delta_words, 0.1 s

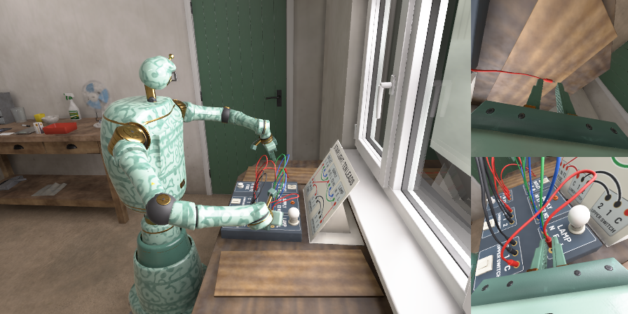R 98 623 921, 30 56 77, 93 0 -36, 11. L 163 596 1448, 26 92 28, -26 -21 94, 25. Base. Camera 717, -2 37 93, 100 7 0

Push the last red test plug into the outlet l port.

R right 0 tipaway 0 close 11 L right 35 down 10 away 13 tipnear 4 ccw 23 tipright 6 B500500500
